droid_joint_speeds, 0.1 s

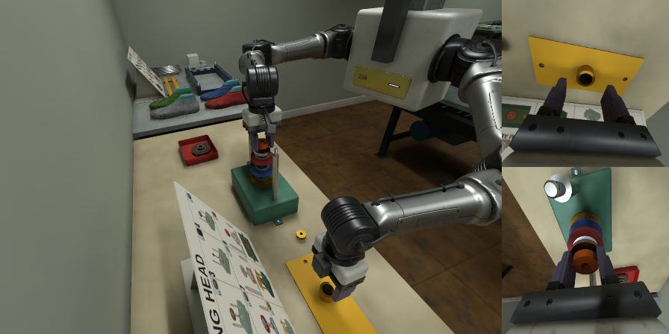R joints 88 12 -86 77 87 -93 166, 580 -2 215, 0 0 -100, 98 -20 0, 37. L joints 68 39 -72 65 73 -86 12, 639 348 75, 0 0 -100, 18 98 0, 58. Torso joints 309. Base. Camera 907 492 572, -40 -69 -60, -85 52 -4

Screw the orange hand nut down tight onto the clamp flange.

[0.00, 0.01, 0.00, 0.01, 0.00, 0.00, 0.00, 0.51, -0.01, 0.00, 0.00, 0.01, 0.00, 0.00, 0.01, 0.38, 0.000, 0.000, 0.000, 0.00]
